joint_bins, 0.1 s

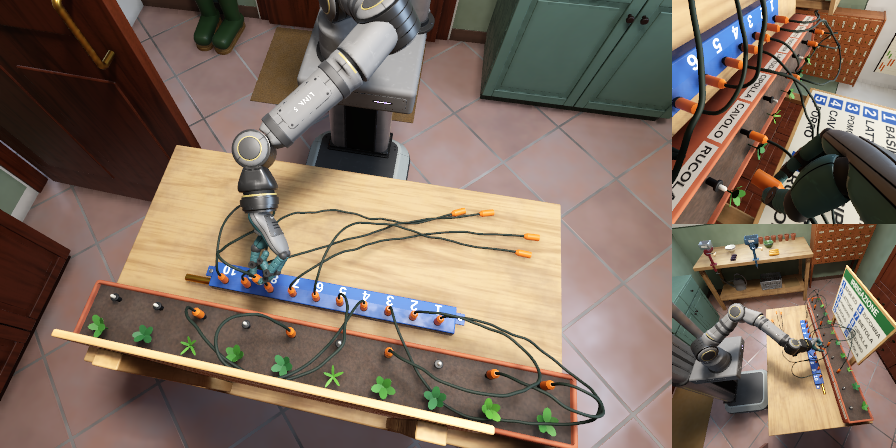R joints -38 63 -70 90 -50 -55 19, 688 -30 189, 74 -36 -57, 44 90 0, 2, tips 15 30 104, 13 50 105, 6 38 53. Torso joints 577. Base. Camera 871 182 892, -40 -13 -91, -21 98 -4

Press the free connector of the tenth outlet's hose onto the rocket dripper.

143 137 132 103 126 131 137 0 128 128 128 128 128 128 128 128 128 128 128 128 128
